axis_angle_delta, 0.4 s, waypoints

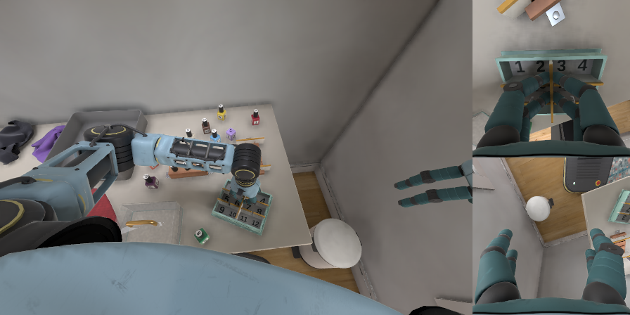R 321 -365 296, 0 0 -100, 0 100 0, 112, tips 19 -66 131, 19 66 131, -19 66 131, -19 -66 131. L 333 20 55, -1 0 -100, -18 -98 0, 0, tips 19 6 130, 19 -7 130, -19 -6 130, -19 7 130. Base. Camera 119 -13 646, 51 14 -85, 23 -97 -2

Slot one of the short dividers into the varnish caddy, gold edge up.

right position: 0.0 0.0 0.0; rotation: -0.35 -0.93 0.13 0.1; thumb: 0.0 0.0 0.0; index: 0.0 0.0 0.0; middle: 0.0 0.0 0.0; ring: 0.0 0.0 0.0
left position: 0.0 -0.1 -1.2; rotation: -0.02 -0.08 1.00 0.5; thumb: 0.0 -2.6 -1.7; index: 0.0 3.9 -3.4; middle: 0.0 3.9 -3.5; ring: 0.0 -3.8 -3.3
base: 0.0 0.0 0.0
